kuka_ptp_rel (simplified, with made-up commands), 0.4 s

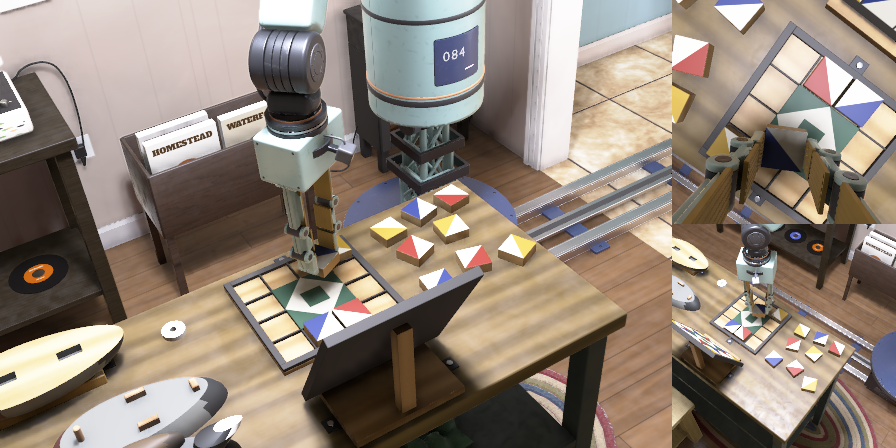R joints 47 50 92 1 39 -76, 605 -620 90, 0 2 -100, 47 -88 -2, 47. Torso joints 147. Camera 1565 -1041 944, -71 34 -61, 49 87 -9

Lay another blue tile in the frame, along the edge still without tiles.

PTP_REL {A1 3.39, A2 3.51, A3 -8.00, A4 0.47, A5 4.19, A6 13.48}
GRIP(41.1)
